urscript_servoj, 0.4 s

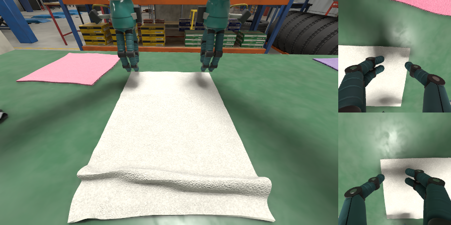R joints 103 32 -108 57 -63 66 37, 592 -112 880, 2 2 -100, -100 -2 -2, 44, tips 0 -31 145, 12 31 146, -12 30 147. L joints 95 33 -91 56 -78 73 41, 592 108 879, 1 -3 -100, 100 -1 1, 45, tips 0 31 145, 12 -30 147, -12 -31 147. Torso joints 479. Base. Head 0 43. Camera 191 0 1038, 73 0 -68, 0 -100 0
servoj([1.7893, 0.5574, -1.8831, 0.9870, -1.1059, 1.1433, 0.6480]) # right
rq_move(165) # right
set_thumb([0.000, -0.031, 0.145]) # right
set_index([0.012, 0.031, 0.146]) # right
set_middle([-0.012, 0.030, 0.147]) # right
servoj([1.6605, 0.5680, -1.5904, 0.9757, -1.3674, 1.2806, 0.7072]) # left
rq_move(165) # left
set_thumb([0.000, 0.031, 0.145]) # left
set_index([0.012, -0.030, 0.147]) # left
set_middle([-0.012, -0.031, 0.147]) # left
set_torso([0.479])
set_base([0.000, 0.000, 0.0000])
set_head([-0.0003, 0.7491])

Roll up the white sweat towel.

servoj([1.7039, 0.3909, -1.8395, 0.5993, -1.0528, 1.2760, 0.4464]) # right
rq_move(176) # right
set_thumb([0.000, -0.029, 0.146]) # right
set_index([0.012, 0.029, 0.147]) # right
set_middle([-0.012, 0.029, 0.147]) # right
servoj([1.6279, 0.3970, -1.5663, 0.6027, -1.3217, 1.3547, 0.4973]) # left
rq_move(175) # left
set_thumb([0.000, 0.030, 0.146]) # left
set_index([0.012, -0.029, 0.146]) # left
set_middle([-0.012, -0.029, 0.146]) # left
